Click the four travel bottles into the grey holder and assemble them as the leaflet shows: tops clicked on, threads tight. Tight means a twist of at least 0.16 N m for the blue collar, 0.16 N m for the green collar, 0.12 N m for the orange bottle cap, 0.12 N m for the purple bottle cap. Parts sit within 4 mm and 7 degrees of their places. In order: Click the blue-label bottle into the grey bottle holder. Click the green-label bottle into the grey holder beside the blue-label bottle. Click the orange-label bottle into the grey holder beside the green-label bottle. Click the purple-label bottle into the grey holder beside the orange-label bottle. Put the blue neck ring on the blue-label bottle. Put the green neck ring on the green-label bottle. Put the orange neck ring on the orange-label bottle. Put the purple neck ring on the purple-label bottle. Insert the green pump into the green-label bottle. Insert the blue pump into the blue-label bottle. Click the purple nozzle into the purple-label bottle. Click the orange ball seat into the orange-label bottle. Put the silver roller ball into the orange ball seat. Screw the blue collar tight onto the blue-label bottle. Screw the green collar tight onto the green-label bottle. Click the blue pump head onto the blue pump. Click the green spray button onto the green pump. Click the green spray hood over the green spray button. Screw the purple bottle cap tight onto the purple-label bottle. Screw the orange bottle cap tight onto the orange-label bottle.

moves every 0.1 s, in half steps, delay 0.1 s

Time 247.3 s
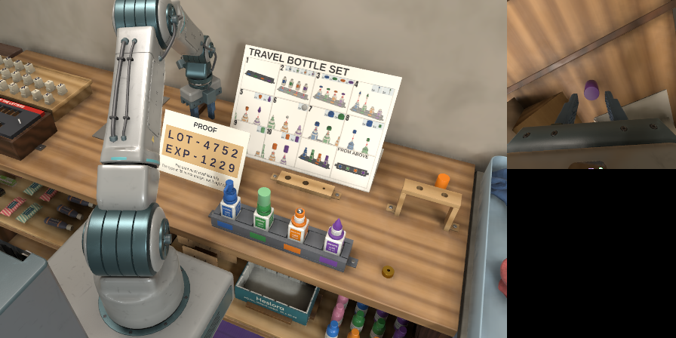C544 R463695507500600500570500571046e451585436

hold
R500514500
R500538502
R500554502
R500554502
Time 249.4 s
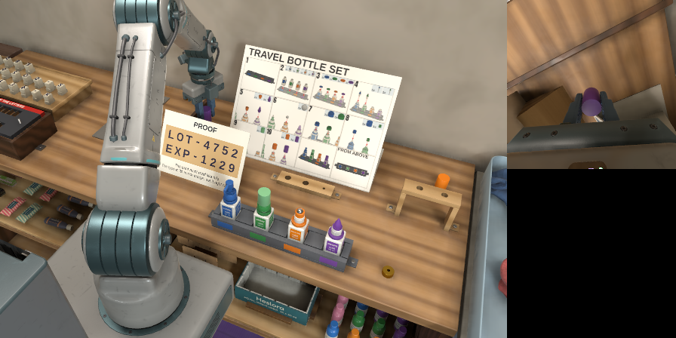C544 R466687506500600501569499572029e453580433

R579412443498486500500e527442440
R590430434498482500500
R595448424500478500500
R598462416500474500500
R596476410500470500500
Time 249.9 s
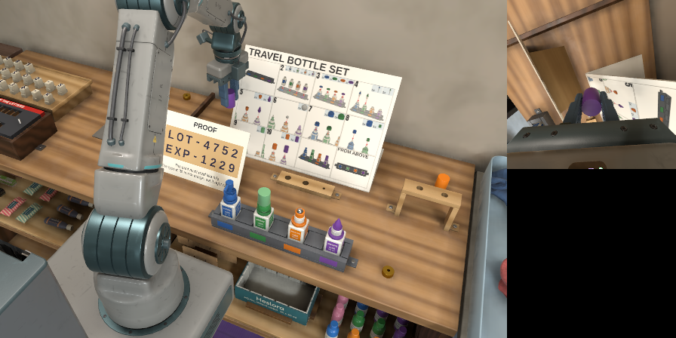C544 R486667491500600500559500580029e462565418

R595486406498466500500
R591494402498464498500
R587500399500462498500
R583504395500462498500
R580508391500462500500
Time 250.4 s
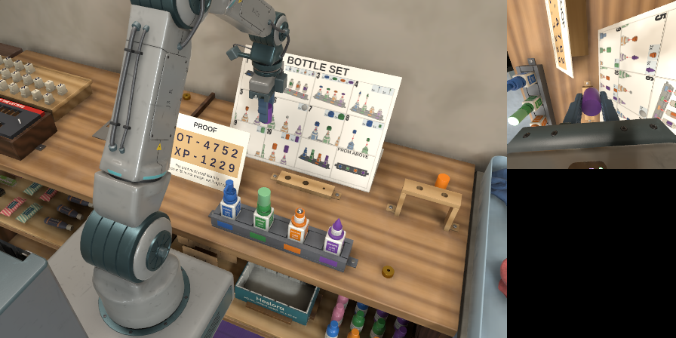C544 R509663468500600500533500594029e472558403

R574512388500460500500
R570512386498462500500
R566512383498464498500e516488455
R560512383500466498500
R555512378500468500500
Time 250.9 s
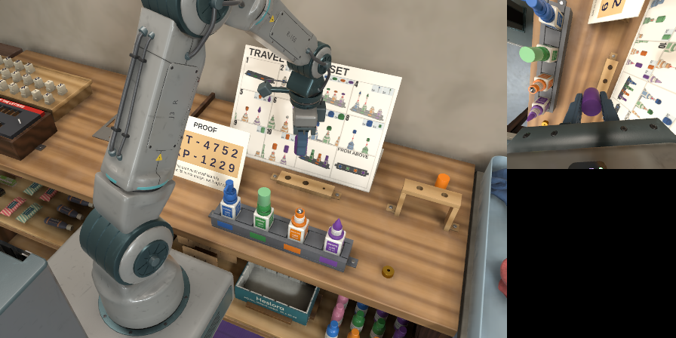C544 R528666440500600500502500600029e479554390

R551510376498472500500
R549510376498474500500
R540512383500478500500
R531518394500484500500
R523526422e523502466
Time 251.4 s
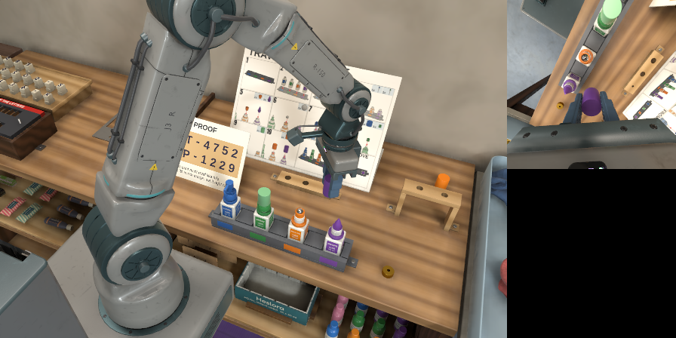C544 R541669410500600501478499597029e483552378

R512534455498496498500e530508477
R506532480e527508486
hold
R500504500
hold
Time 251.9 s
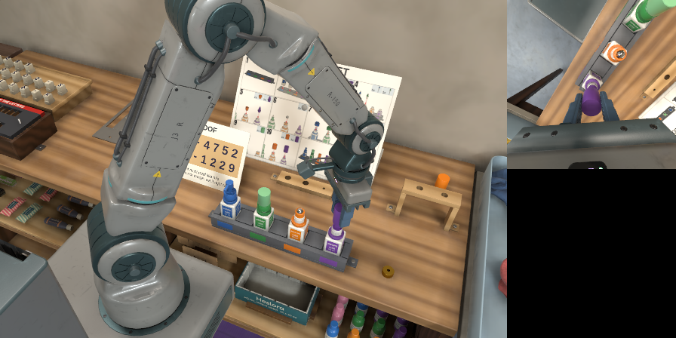C544 R544675398500600500474500596029e488553373

hold
R500502502500500502500
R498508504498500504500
R498520504e520510496
R500528502e527512488
R500522498e523510488
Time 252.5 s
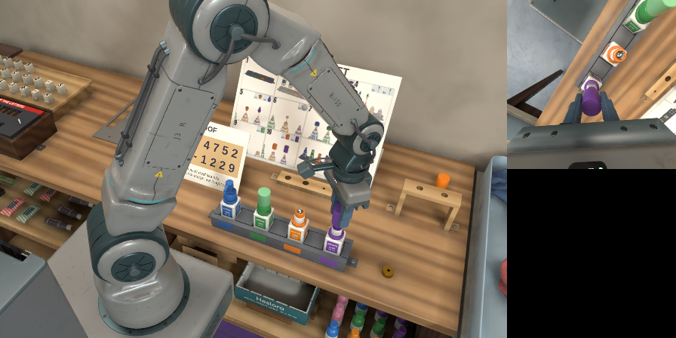C544 R543677399499600499474500596029e490554373

R500512500e515506491
R500508502
R500508500
hold
hold
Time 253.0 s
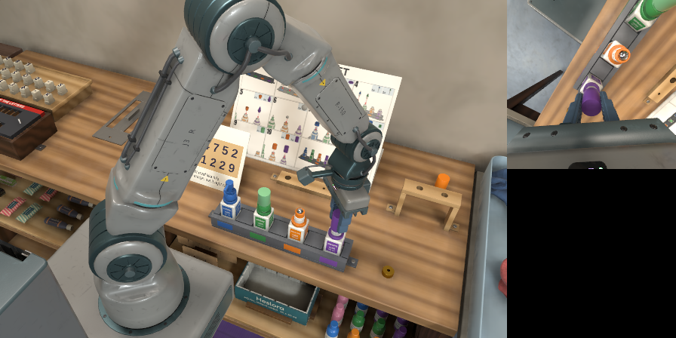C544 R544681399499600499474500596029e494555371

R500500500
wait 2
R500506500e509504493
R500510500500508500500e513506489
R500510500502546500500e508504497
R500506500502590500500
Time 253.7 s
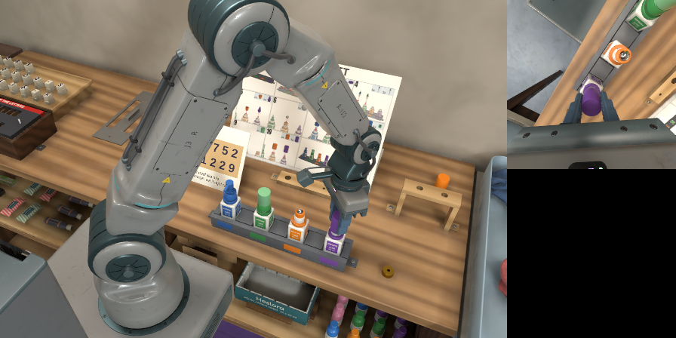C544 R544682399499600499475500597029e495556370

R500506500500618500500
R500506500500624500500
R500506500502624500500
R500506500502624500500
R500506500502624500500
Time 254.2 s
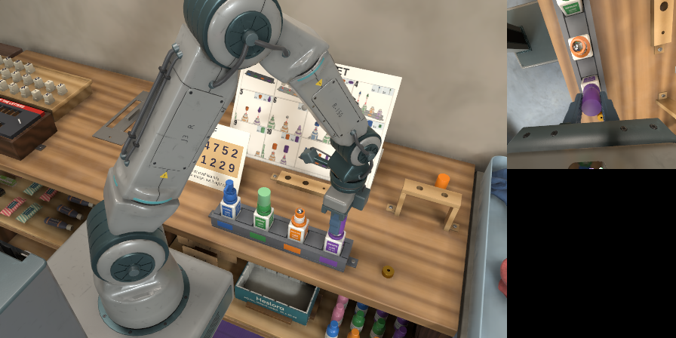C544 R543682399499600500561500579029e493555375

R500506500502624500500
R500506500502624500500
R500506498502624500500
R500506498502624500500
R500506498502624500500
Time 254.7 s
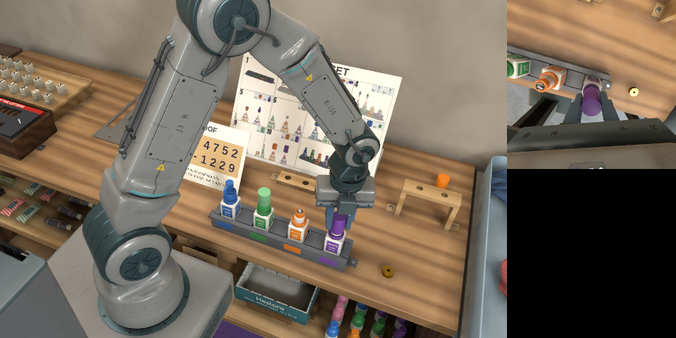C544 R544682399500600501599500486029e490556382

R500506498502624500500
R500506498500624500500e484508543
R500506498500624500500
R500506500500624500500
R500506500502624500500
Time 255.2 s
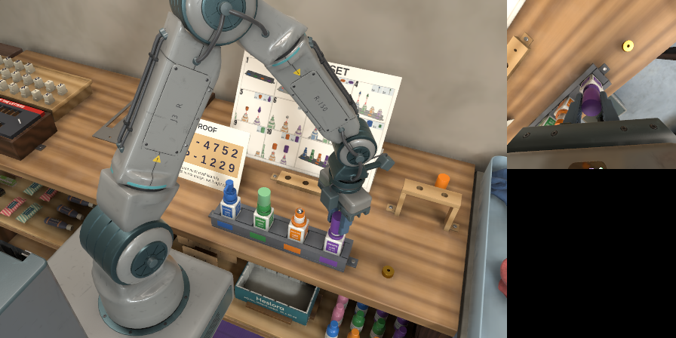C544 R544682399501600500536500407029e486557391

R500506500502626500500
R500506500502626500500
R500506500500624500500
R500506500502624500500e485524553
R500506500502624500500
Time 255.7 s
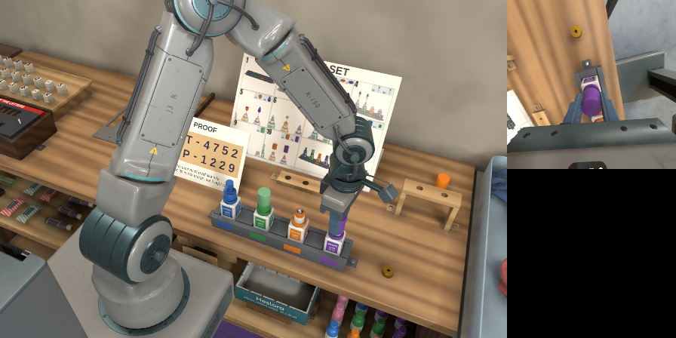C544 R544682399501600499436499423029e482560401

R500506500502624500500
R500506500500624500500
R500508500500624500500
R500508500500624500500
R500508498500624500500
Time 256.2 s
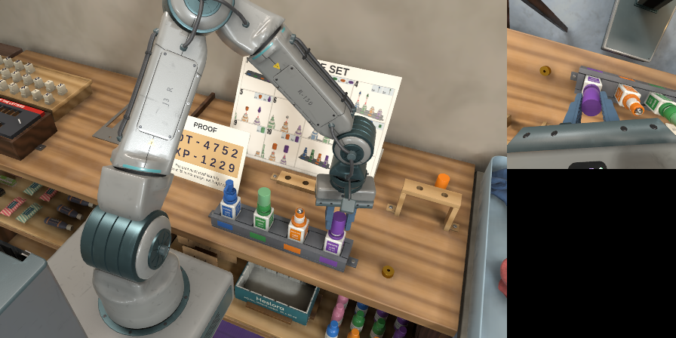C544 R544682399499600499404500528029e477569416

R500508498500624500500
R500508498500624500500
R500508498500624500500e489556559
R500508498500624500500e489562559
R500508498500616500500e492556549
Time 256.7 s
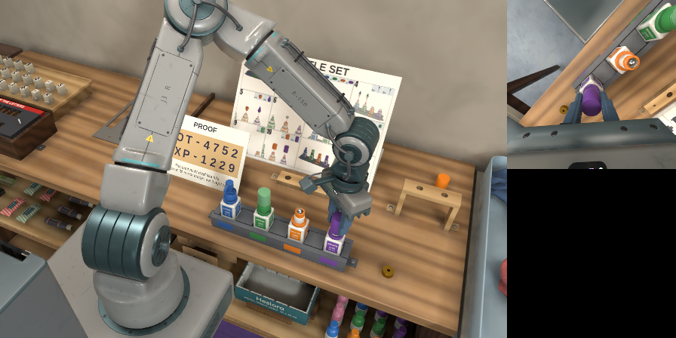C544 R544682399498600500477500597029e474580429

R500508498500578500500
hold
hold
hold
R500508498500502500516
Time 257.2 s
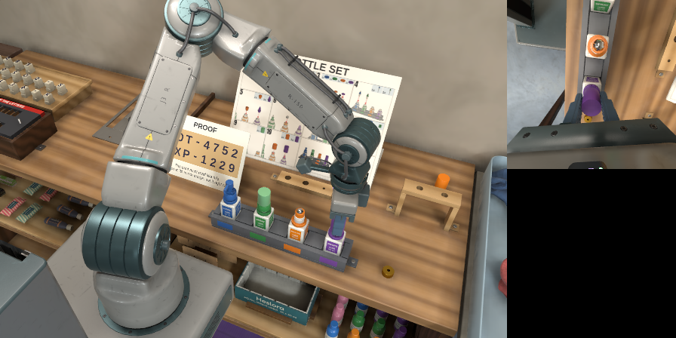C544 R544682399499600500521500598029e474584432

hold
R502504500500500500500
R500498500
R500498500500474498500
R500500502500430498500
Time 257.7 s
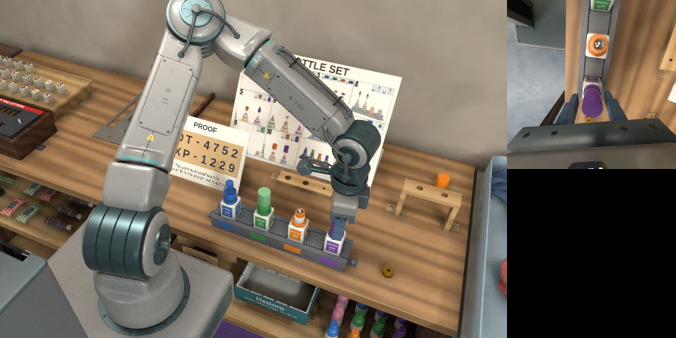C544 R544683399498600500522500598045e474584432

R500500502500394496500
R500498500500380498500
R500498500500378498500e510460459
R502498500500378500500
R500500502500376500500
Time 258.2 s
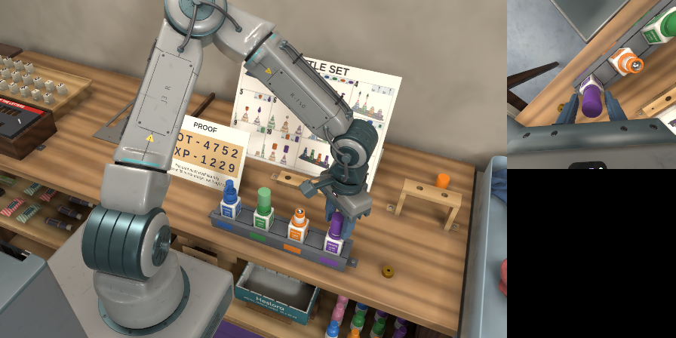C544 R544683399500600500443500582045e475575424

R500500500500376498500
R500500500500378498500
R500498500500378500500
R500498500498378500500
R500498500500378500500
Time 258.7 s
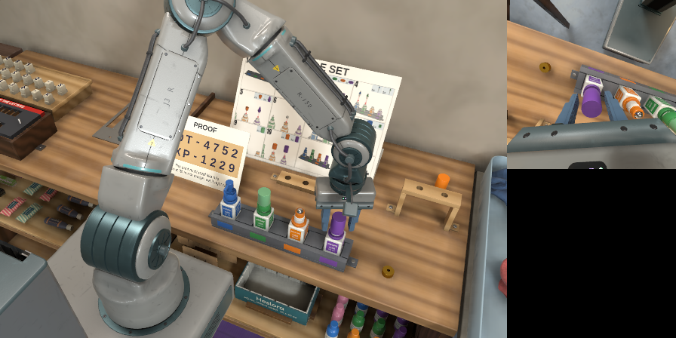C544 R544683399500600500400500490045e479566412

R498500500500378500500
R500500500500378500500
R500500500500378498500e513484463
R500498500500378500500
R500498498500378500500
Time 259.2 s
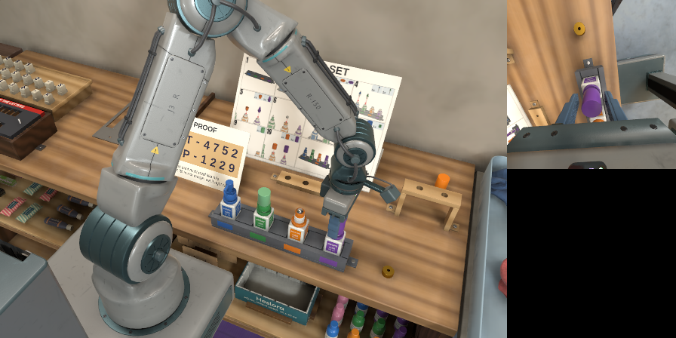C544 R544683399500600500460500409045e483560400

R500500500498378500500
R500500500500378498500
R500500500500378500500
R500498498500378500500
R500498500498378500500
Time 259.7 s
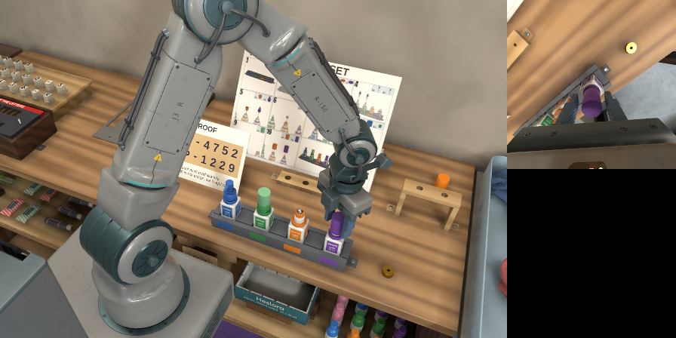C544 R544683399500600500568500427045e488557389

R498500500498378498500
R500500500500378500500
R500500500500378500500
R500498500500378500500
R498500500500378500500
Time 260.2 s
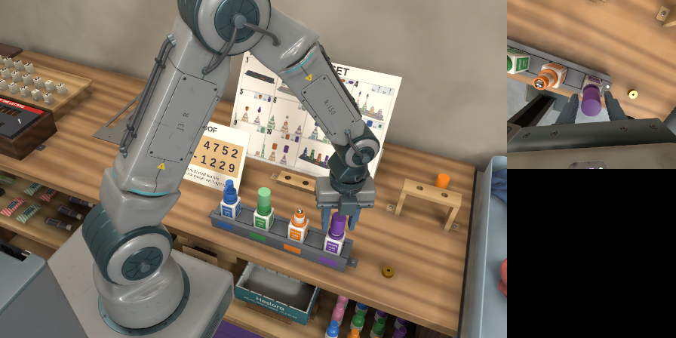C544 R544683399500600500599500513045e490556382

R500500500500378500500
R502500500500378498500
R500500500500378498500e508500477
R498500500498378500500
R500500500498378500500
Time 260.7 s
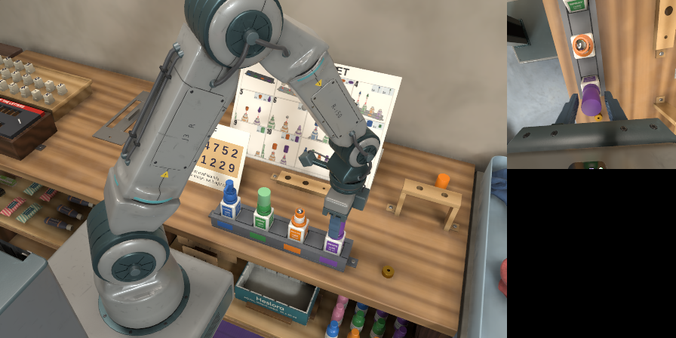C544 R544683399500600500537500593045e493556375

R502500500500404500500
R500500498500448500500
hold
hold
hold
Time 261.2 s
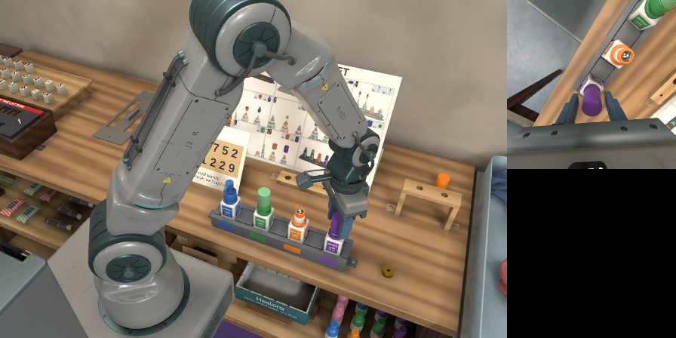C544 R544683399500600500473500596045e495556371

R500500500502502500481
hold
R500500500500500500500
hold
R500500500500508500496
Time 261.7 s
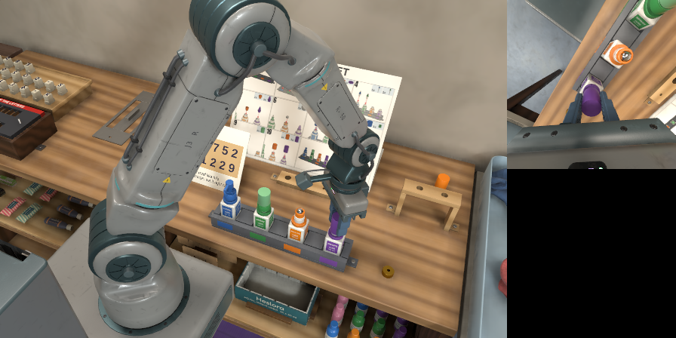C544 R543683399500600500473500596029e495556371

R500500500502548500500
R500500502502590500500
R500500502500614500500
R500500502502620500500
R500500502502622500500
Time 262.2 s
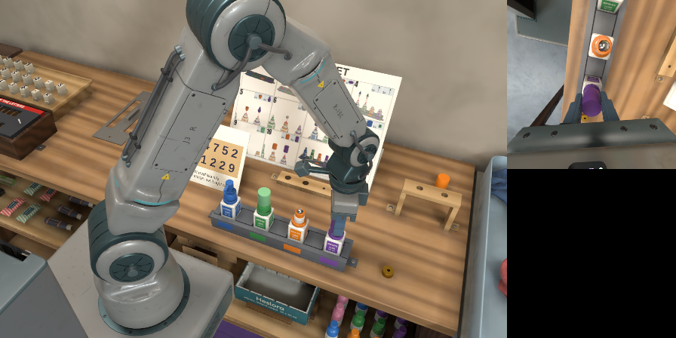C544 R543683399500600499523501597029e494556374

R500500502502622500500
R500500502502622500500
R500500500502622500500
R500500500502622500500
R500500502502620500500
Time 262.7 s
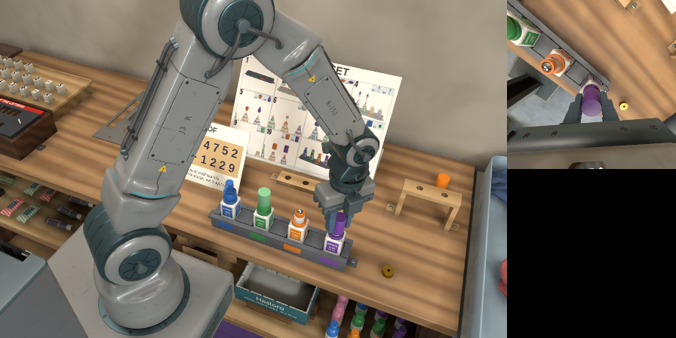C544 R543683399500600499596501528029e491556381

R500500502502620500500
R500500502502622500500
R500500502502622500500
R500500502500622500500
R498500502500620500500
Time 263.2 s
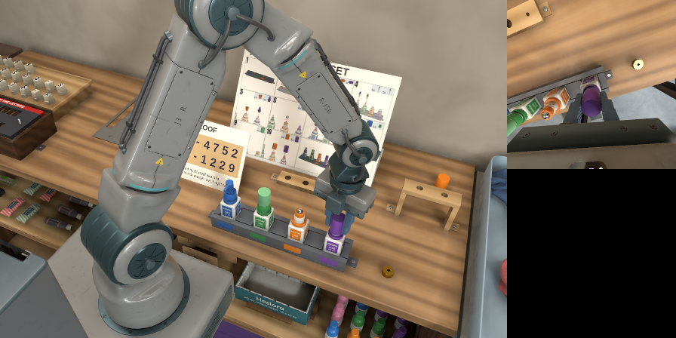C544 R544683399500600500572500430029e488557389

R498500502502622500500
R498500502502622500500e484512541
R498502502502622500500
R498502502502620500500
R498502502502620500500
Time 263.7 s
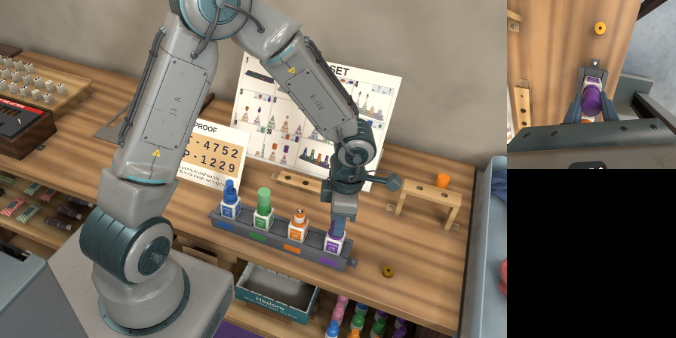C544 R544683399500600500475500403029e484559398

R500502502502622500500
R500502502502622500500
R500502502502622500500
R500502502502620500500
R500502502502620500500e483532553
